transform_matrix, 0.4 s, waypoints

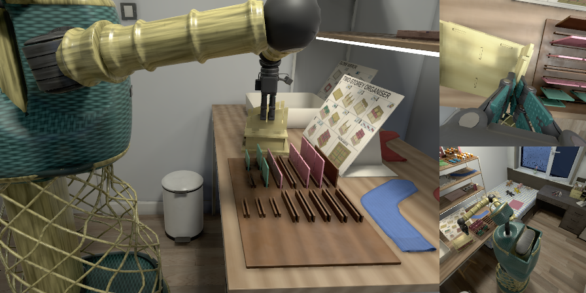R 674 44 144, 2 0 -100, -30 -96 0, 3. Base. Camera 299 -1028 460, 17 91 -37, 98 -18 1
matrix: 0.955 -0.296 0.016 0.674 -0.296 -0.955 -0.001 0.044 0.016 -0.004 -1.000 0.144; gripper: 0.003
base: 0.000 0.000 0.000

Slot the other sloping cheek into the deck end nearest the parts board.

matrix: 0.955 -0.296 0.020 0.675 -0.296 -0.955 0.010 0.043 0.016 -0.015 -1.000 0.136; gripper: 0.000
